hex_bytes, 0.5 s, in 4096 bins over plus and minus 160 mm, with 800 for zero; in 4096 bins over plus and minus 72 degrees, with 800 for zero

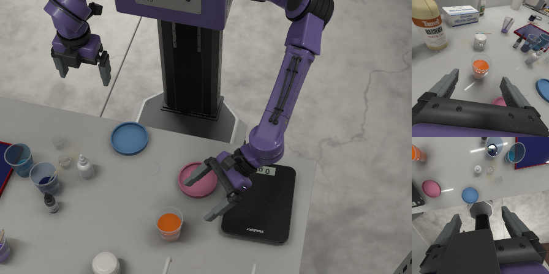R -275 1059 856, 0 100 0, -97 0 23, 94. L -7 1238 624, -73 57 -39, -47 -1 88, 94. Camera 1359, 0 84 54, 100 -1 0

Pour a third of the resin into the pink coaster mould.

8008008008008008000007BA80B8537F87FE80F393
